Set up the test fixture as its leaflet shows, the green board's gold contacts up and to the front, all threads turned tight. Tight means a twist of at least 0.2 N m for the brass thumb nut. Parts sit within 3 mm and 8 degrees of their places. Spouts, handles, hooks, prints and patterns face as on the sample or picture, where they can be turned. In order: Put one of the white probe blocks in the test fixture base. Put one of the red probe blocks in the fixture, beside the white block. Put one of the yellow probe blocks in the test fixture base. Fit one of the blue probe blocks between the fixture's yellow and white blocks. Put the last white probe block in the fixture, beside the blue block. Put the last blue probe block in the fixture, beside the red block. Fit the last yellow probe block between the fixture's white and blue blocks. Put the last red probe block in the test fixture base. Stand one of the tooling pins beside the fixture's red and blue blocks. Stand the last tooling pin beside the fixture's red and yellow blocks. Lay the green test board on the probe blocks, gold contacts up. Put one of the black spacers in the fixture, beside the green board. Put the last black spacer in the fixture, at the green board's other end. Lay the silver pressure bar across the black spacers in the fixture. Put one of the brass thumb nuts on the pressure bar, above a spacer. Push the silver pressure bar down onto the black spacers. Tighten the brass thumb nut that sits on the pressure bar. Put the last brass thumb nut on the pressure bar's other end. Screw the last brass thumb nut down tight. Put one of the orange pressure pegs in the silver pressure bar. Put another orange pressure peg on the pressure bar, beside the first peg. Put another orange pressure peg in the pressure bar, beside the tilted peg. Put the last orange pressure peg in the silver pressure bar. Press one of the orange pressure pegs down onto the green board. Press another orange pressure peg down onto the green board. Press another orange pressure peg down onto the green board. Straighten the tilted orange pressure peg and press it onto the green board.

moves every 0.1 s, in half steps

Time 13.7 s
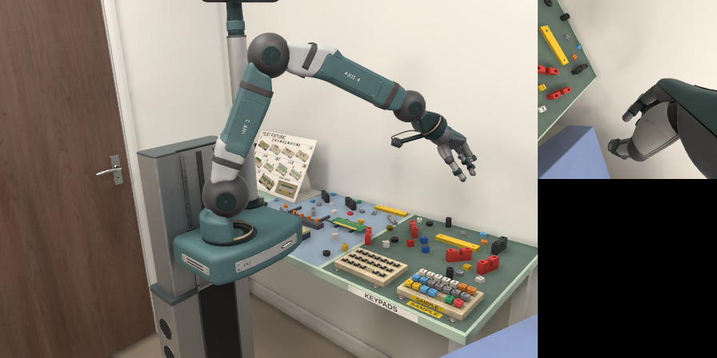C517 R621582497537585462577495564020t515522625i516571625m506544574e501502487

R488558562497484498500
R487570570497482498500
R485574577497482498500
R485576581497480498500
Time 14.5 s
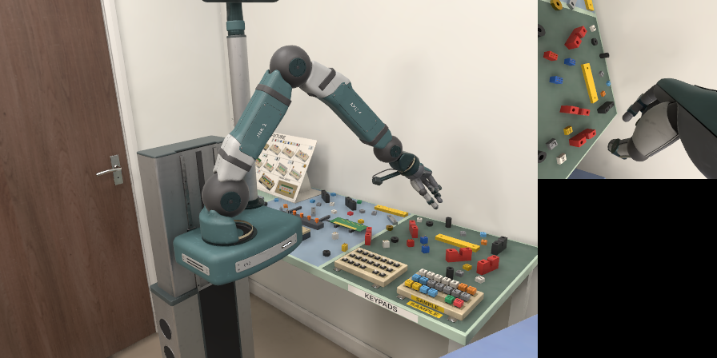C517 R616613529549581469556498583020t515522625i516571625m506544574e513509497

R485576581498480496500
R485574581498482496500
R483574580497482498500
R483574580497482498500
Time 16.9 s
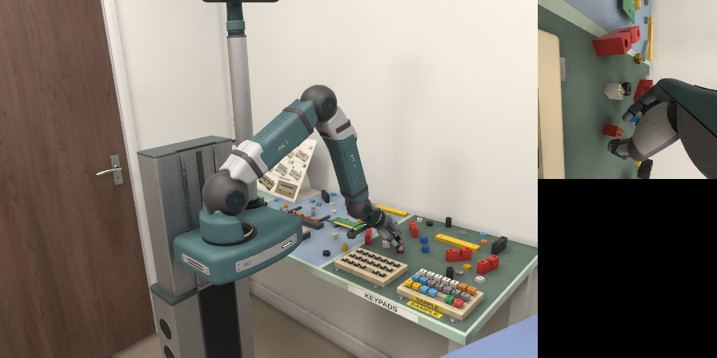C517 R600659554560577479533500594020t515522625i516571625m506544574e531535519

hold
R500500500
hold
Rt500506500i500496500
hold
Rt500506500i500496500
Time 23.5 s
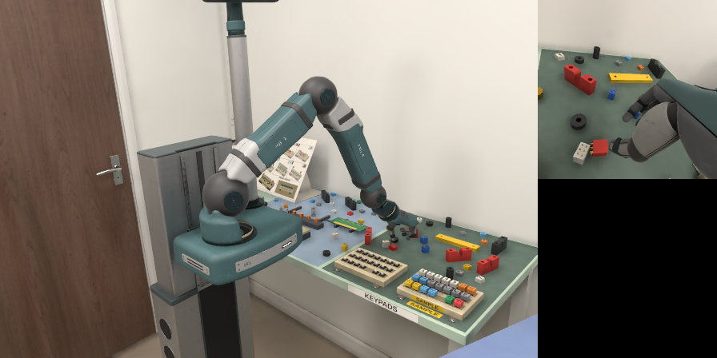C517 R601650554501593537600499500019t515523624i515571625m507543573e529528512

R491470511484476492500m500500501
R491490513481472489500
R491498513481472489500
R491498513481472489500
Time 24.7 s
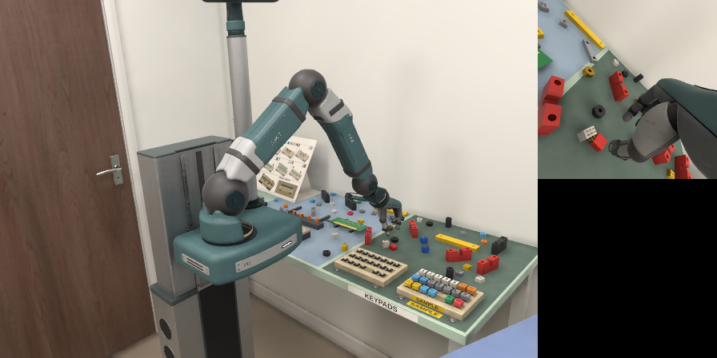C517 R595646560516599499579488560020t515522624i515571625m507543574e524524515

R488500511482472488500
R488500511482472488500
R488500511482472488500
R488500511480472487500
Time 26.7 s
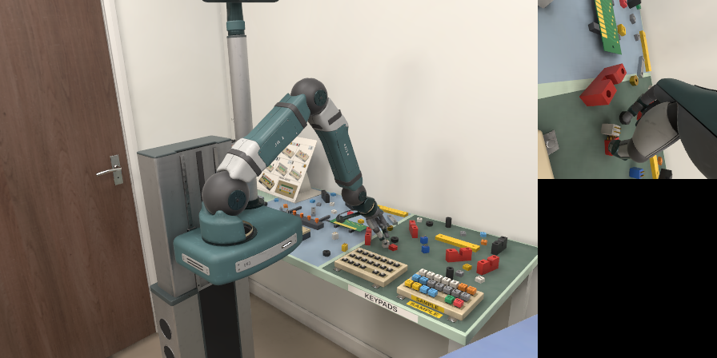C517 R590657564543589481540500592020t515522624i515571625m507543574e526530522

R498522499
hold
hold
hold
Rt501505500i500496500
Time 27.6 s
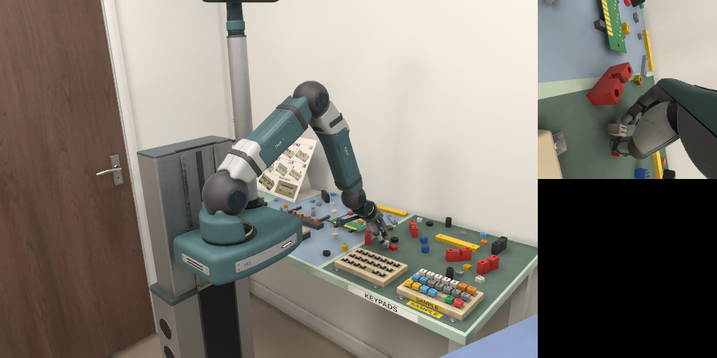C517 R590659564543588482539500592013t515527624i515567625m507543574e527532523

Rt500503500i500496500
Rt500503500i500496500
Rt500503500i500496500
Rt499503500i500495500
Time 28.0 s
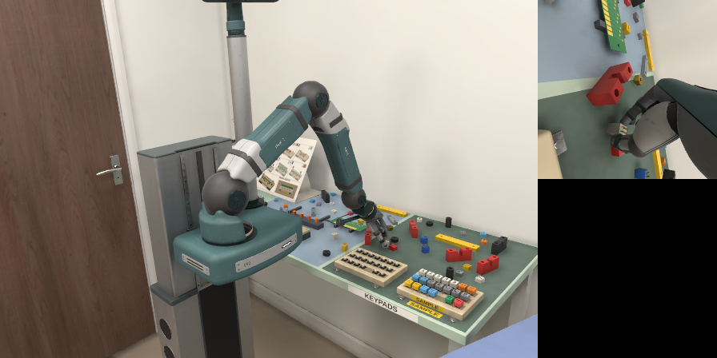C517 R590659564543588482539500592007t516530624i516562625m507543574e527532523

Rt499503500i500495500
R500500500t500504500i501495500
Rt500501499i500497499
R500500500t501505499i501494498m500500498
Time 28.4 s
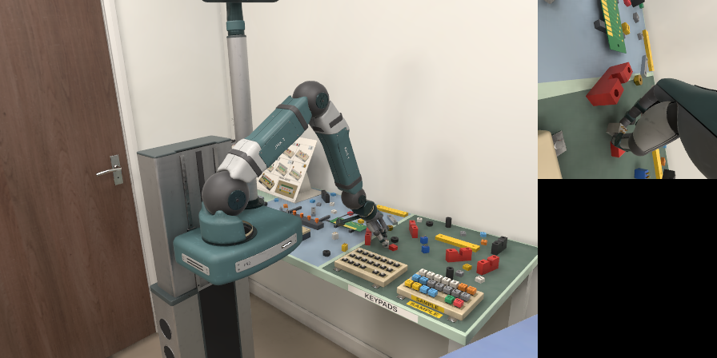C517 R590659564543588482539500592004t515531624i516559626m507543574e527532523

Rt501509497i501491496m500500497
Rt501510497m500500497
Rt501511497i502491497m500500497
Rm500500497
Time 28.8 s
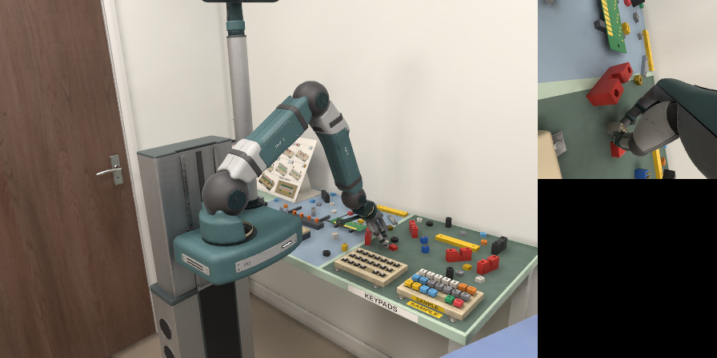C517 R590659564543588482539500592002t516533624i516558625m507544570e527532523

Rt501509498i502490497m500500497
Rm500500497
hold
Rm500500497
hold
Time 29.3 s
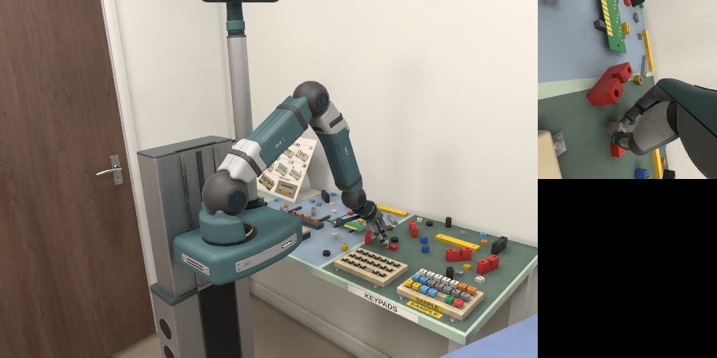C517 R590659564543588482539500592002t516533624i516558625m507544566e527532523

Rt500509497m500500497
hold
hold
Rm500501499
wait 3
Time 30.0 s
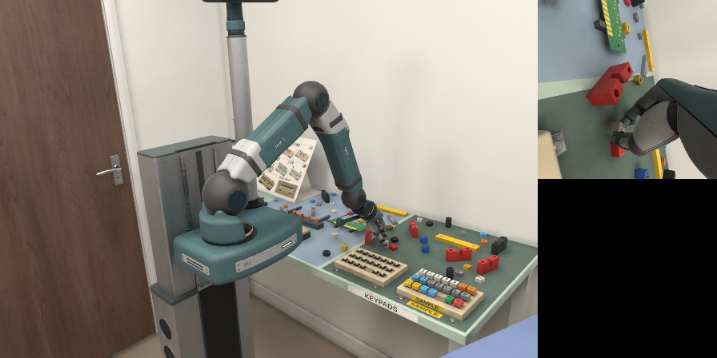C517 R590659564543588482539500592003t516533624i516558625m507545563e527532523

R500502500501502503500
R500502500505510511500
R503500499508520517500
R503500499510524521500
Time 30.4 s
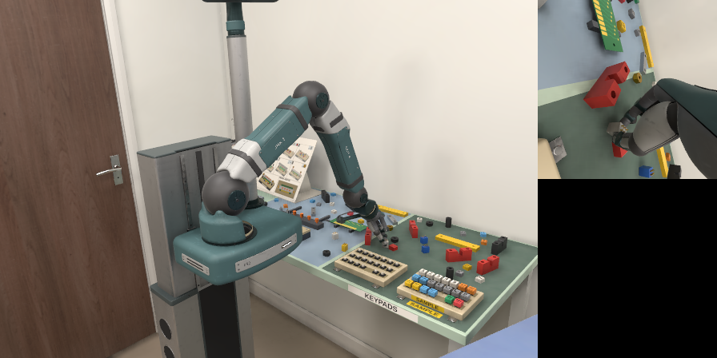C517 R590659565538591482544500590003t515533624i516558625m507545563e527532523

R503500499513526521500
R503502499514528519500
R503502499512528518500
R504502498513526516500
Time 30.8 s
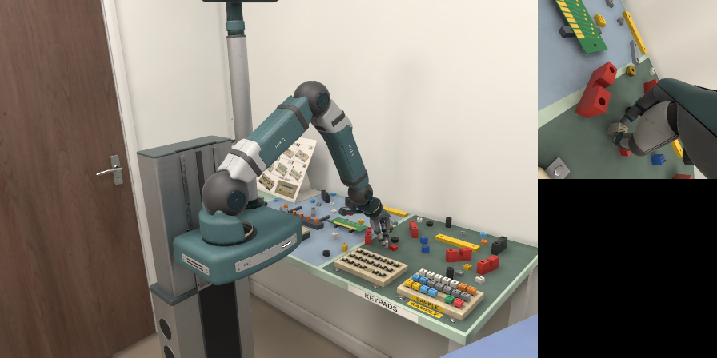C517 R590659565520597485561500580003t515533624i516558625m507545563e527532522

R502502497513526516500
R501502498514528514500t503509498i501490497
R501502498516528513500
R501502498516528513500
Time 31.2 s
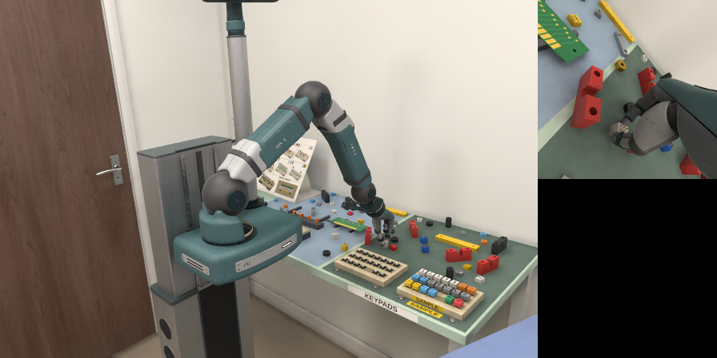C517 R590659565506600493577500564003t515533624i516558625m507545563e528532521

R501504498516528513500
R501504498515526510500
R499504497516526508500
R501504496518528509500
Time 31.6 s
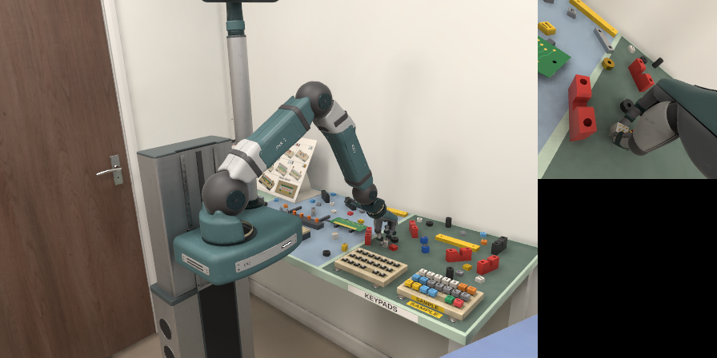C517 R590659565498600505588500547003t515533624i516558625m507545563e529532521

R501504496518528509500
R499504497519528508500
R498502496518524505500
R499492497512516503500
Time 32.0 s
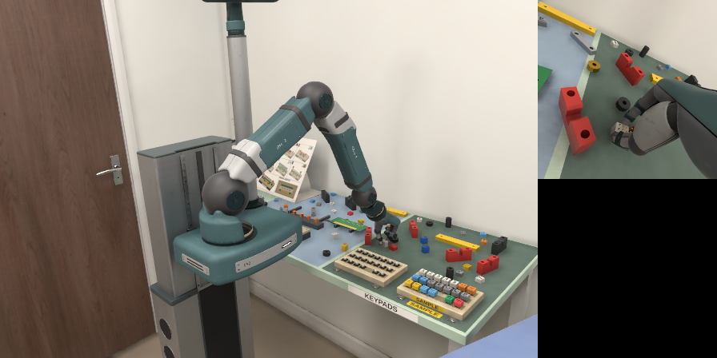C517 R590659565494598519596500529003t515533624i516558625m507545563e529532520

R498476499
R491452499500498500500
R479436498498494499500
R458434498495488497500
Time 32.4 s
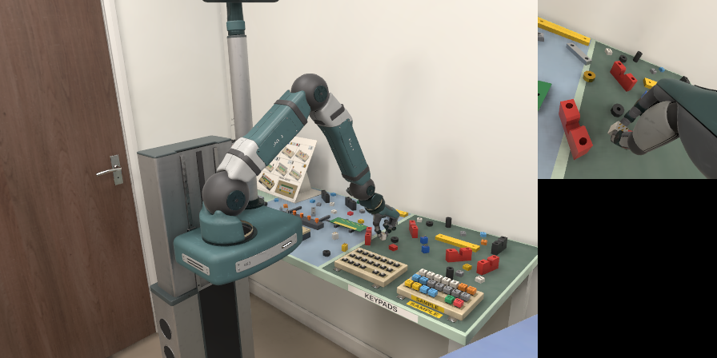C517 R588651565494598520596500528003t517533624i516558625m507545563e524526517

R435444497492484497500
R416464497492480497500
R408484497491476496500
R411496496489476498500t499509497
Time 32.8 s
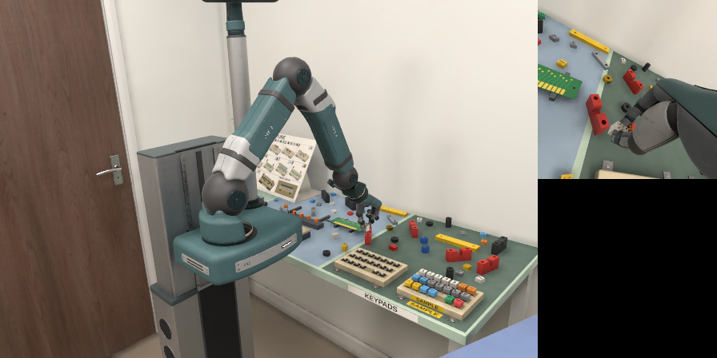C517 R572643563495599514591499541003t517533624i516558625m507545563e514515515

R422500498491478499500
R440500501494484498500
R458500501497490498500
R477500502
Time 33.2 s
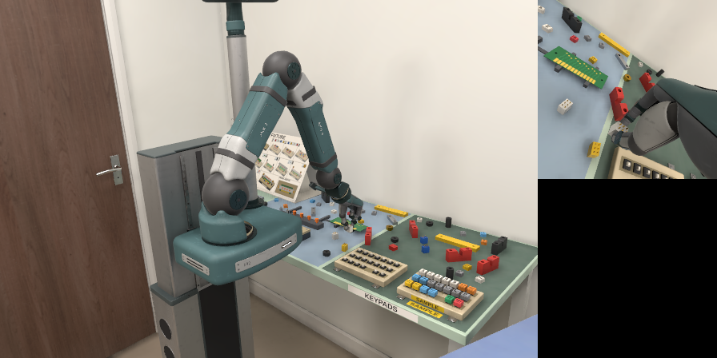C517 R559642562495600509585499552003t516533624i516558625m507545563e508512514

R492500502499498502500
hold
hold
B499500500
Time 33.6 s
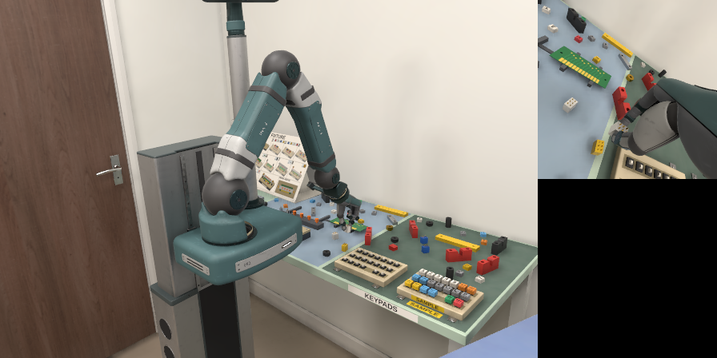C517 R558642562495600508585500553003t516533624i516558625m507545563e508512514

B491500502
R500500500 B477500506
B462500511
B450499514
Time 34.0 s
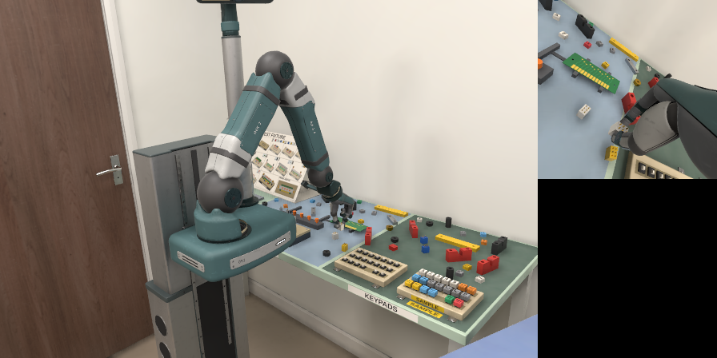C517 R551643570494600508584500554003t516533624i516558625m507545563e501512521

B444499516
B445499514
B452499512
B463500509
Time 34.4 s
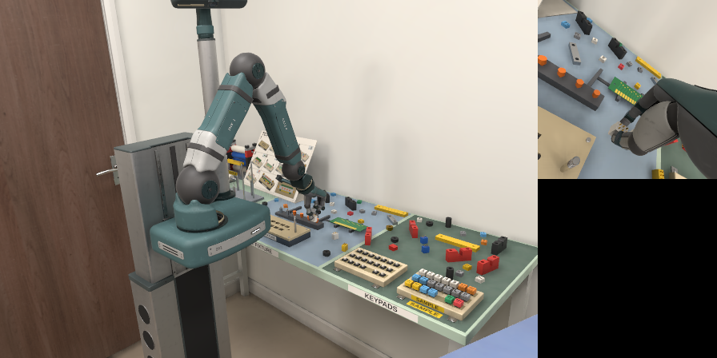C517 R531642590494600508581500558003t516533624i516558625m507545563e484512539

B478500505
B489500501
B487500496
B473500488
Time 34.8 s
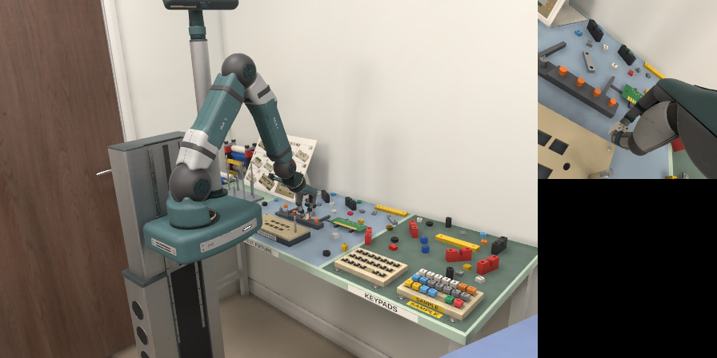C517 R526643595494600508581500558003t516533624i516558625m507545563e478512545

B457501482
B447501478
B444501477
R502500497 B447501478
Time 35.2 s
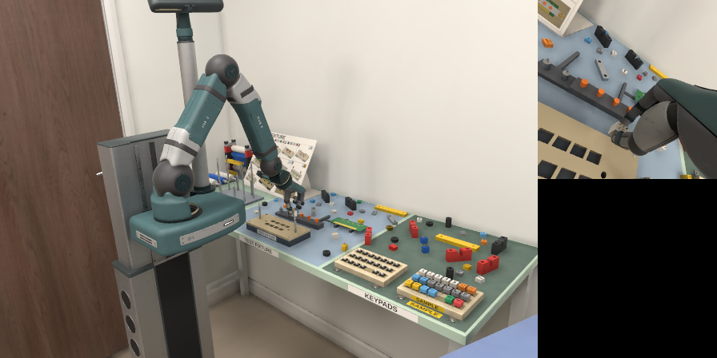C517 R515642604495600508585500553003t516533624i516558625m507545563e465512556

B455501481
R500500500 B467500487
B483500494
hold
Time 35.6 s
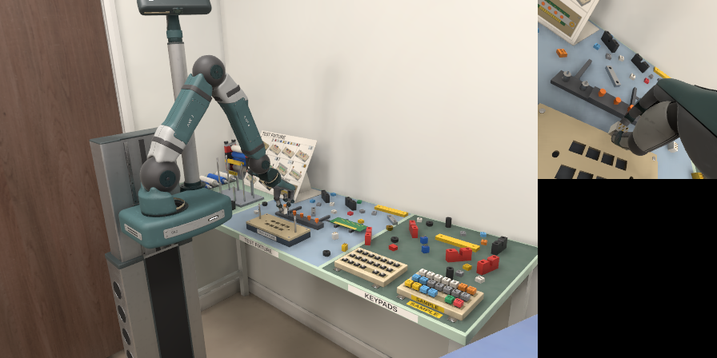C517 R507643611495600508587500550003t516533624i516558625m507545563e455512565

hold
hold
hold
Rt499509497
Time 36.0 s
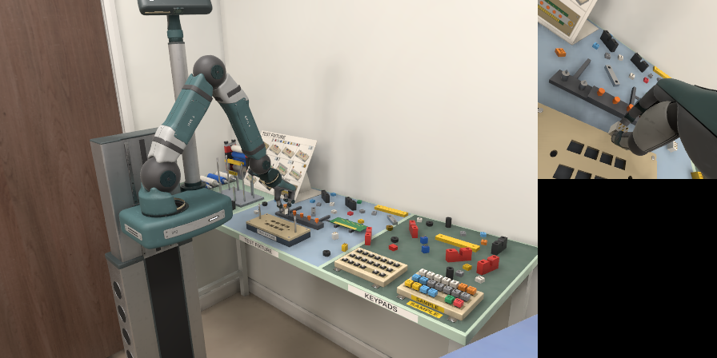C517 R508643611495600508587500550003t516533624i516558625m507545563e456512565

hold
hold
hold
R483504496499496497500
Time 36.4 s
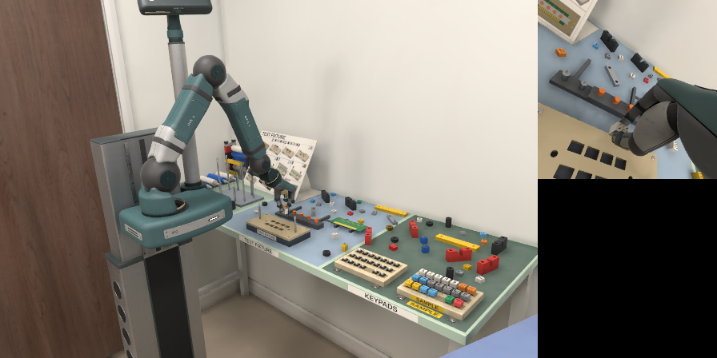C517 R508643611495600508587500550003t516534624i516558625m507545563e456512565

R468512493501492496500
R464526493500492493500
R468538493500492493500
R479538496
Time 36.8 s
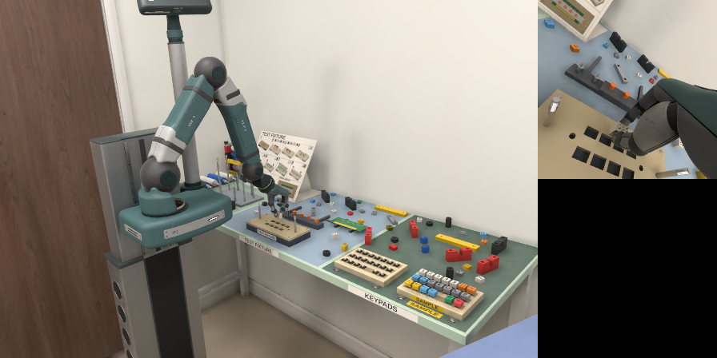C517 R502646609498600508584497554003t515534624i516558625m507545563e457514567

R491528499500498500500
R497522501
R500518500
R500510500
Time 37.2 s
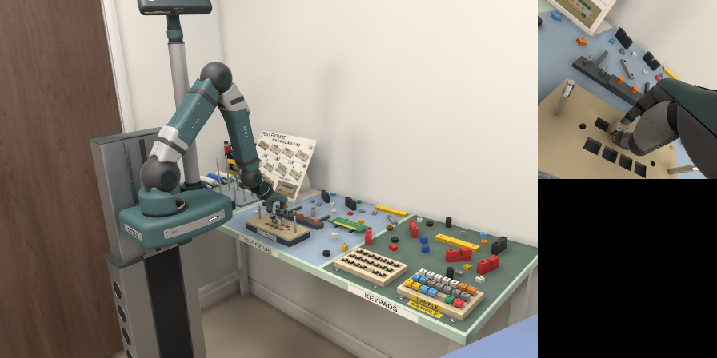C517 R500653609499600508583497556002t515534624i516558625m507545563e460517570

hold
hold
Rt500507498i501492497
Rt500502499i500497499
